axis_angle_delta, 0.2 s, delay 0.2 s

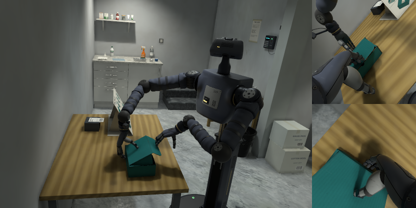R 540 -192 92, -52 38 -76, 77 -17 -61, 82, tips 15 -2 124, 21 94 125, 4 95 126, -13 95 121, -28 96 107. L 337 -109 135, 6 -6 -100, -72 69 -9, 90, tips 15 6 125, 21 -99 125, 4 -99 126, -12 -100 122, -28 -99 105. Base. Camera 1156 902 861, -55 -77 -34, -83 55 8

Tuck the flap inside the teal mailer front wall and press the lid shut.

right position: -0.2 0.0 -0.1; rotation: -0.28 -0.90 -0.32 1.7; gripper: 8.0; thumb: 0.0 0.1 0.0; index: -0.1 0.1 0.1; middle: 0.0 0.0 0.0; ring: 0.0 0.0 0.0; little: 0.0 0.1 0.0
left position: -3.0 0.6 -3.6; rotation: 0.10 0.67 -0.73 0.1; gripper: 8.9; thumb: 0.0 -0.1 0.0; index: 0.0 0.0 0.0; middle: 0.0 0.0 0.0; ring: 0.0 0.0 0.0; little: 0.0 0.0 0.0
base: 0.0 0.0 0.0
